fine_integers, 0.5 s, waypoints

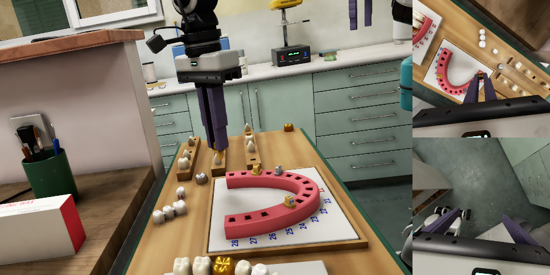R 407 -375 261, 0 0 -100, 0 -100 0, 128. L 299 581 129, 1 0 -100, 100 -10 1, 14. Base. Camera -113 957 322, 72 -62 -31, -68 -72 -16
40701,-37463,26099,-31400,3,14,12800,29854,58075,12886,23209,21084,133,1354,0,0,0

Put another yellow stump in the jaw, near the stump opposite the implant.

40686,-37455,26141,-31414,-1,-4,12800,16296,63623,12096,27562,15029,26,0,-2,3,-1
